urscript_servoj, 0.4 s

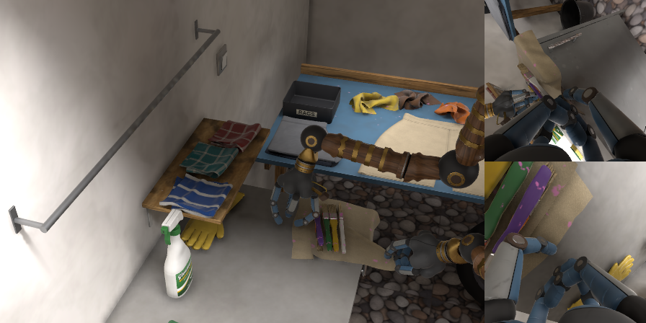R joints 3 3 0 93 20 -86 -13, 616 -176 939, 19 34 -92, 96 13 24, 35, tips 0 -36 169, -26 0 109, 0 19 180, 17 0 140. L joints -35 -26 -32 100 -62 -47 91, 280 -134 921, 72 -31 -62, -68 -12 -72, 0, tips 0 8 177, -27 0 110, -1 -10 178, 15 0 140. Torso joints 666. Base. Camera 279 1205 2206, 27 -76 -59, -95 -32 -1
servoj([0.0575, 0.0590, 0.0048, 1.6152, 0.3556, -1.4997, -0.2347]) # right
rq_move(210) # right
set_thumb([0.000, -0.036, 0.169]) # right
set_index([-0.026, 0.000, 0.109]) # right
set_middle([0.000, 0.019, 0.180]) # right
set_ring([0.017, 0.000, 0.140]) # right
servoj([-0.6108, -0.4614, -0.5524, 1.7458, -1.0813, -0.8160, 1.5811]) # left
rq_move(255) # left
set_thumb([0.000, 0.008, 0.177]) # left
set_index([-0.027, 0.000, 0.110]) # left
set_middle([-0.001, -0.010, 0.178]) # left
set_ring([0.015, 0.000, 0.140]) # left
set_torso([0.666])
set_base([0.000, 0.000, 0.0000])

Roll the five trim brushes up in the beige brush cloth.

rq_move(207) # right
set_thumb([0.000, -0.042, 0.176]) # right
set_index([-0.026, 0.000, 0.113]) # right
set_middle([0.000, 0.016, 0.179]) # right
set_ring([0.023, 0.000, 0.129]) # right
set_thumb([0.000, 0.005, 0.175]) # left
set_index([-0.026, 0.000, 0.114]) # left
set_middle([0.000, -0.005, 0.175]) # left
set_ring([0.021, 0.000, 0.129]) # left
